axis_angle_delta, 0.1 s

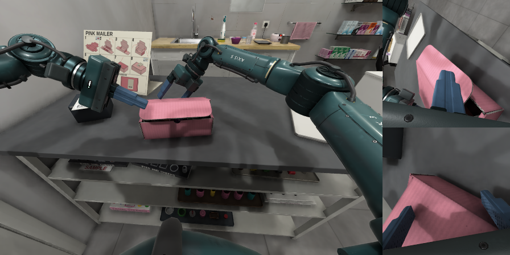R 608 3 81, 6 62 -78, 51 -69 -51, 100. L 433 72 160, -9 -86 -50, -17 51 -84, 0. Camera 114 -10 330, 77 -10 -63, -12 -99 0

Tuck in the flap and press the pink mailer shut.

right position: 0.0 0.0 -0.1; rotation: -0.81 -0.46 0.36 0.2; gripper: 10.0
left position: -0.4 -4.2 -0.5; rotation: 0.84 -0.53 -0.13 15.6
